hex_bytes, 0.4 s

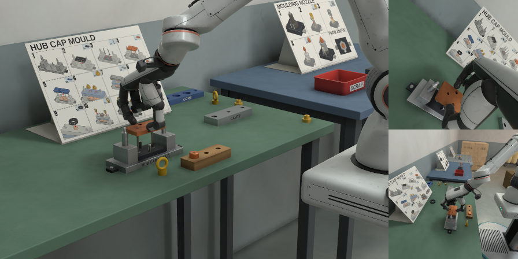R -137 517 1571, 2 100 5, -71 -2 70, 28, tips 23 33 158, 23 101 160, 9 64 89, -15 61 80, -31 59 72. Base. Camera 608, 0 32 95, 100 1 0

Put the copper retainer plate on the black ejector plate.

8087FE870800800800E8C800800800800800800800800800800800800800800800800800800
